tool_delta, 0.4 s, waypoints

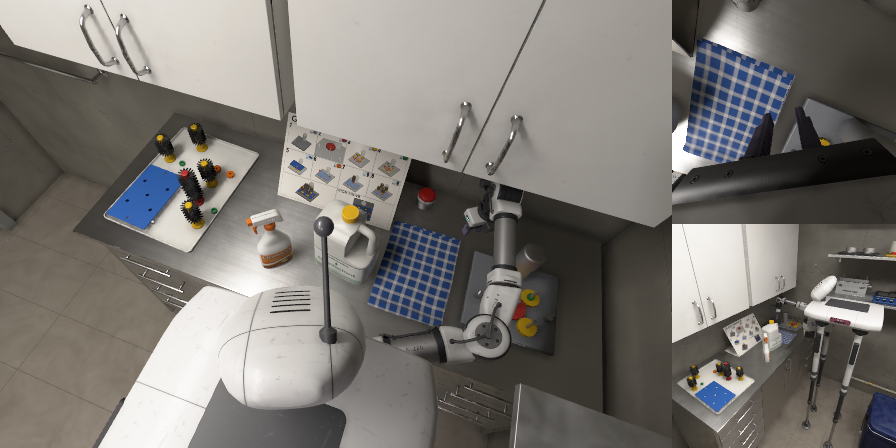R 435 966 593, -2 99 14, 97 -1 25, 31. Base. Camera 1124, 2 85 53, 100 -3 0

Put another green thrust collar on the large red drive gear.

R500499499500500500500 B505555517
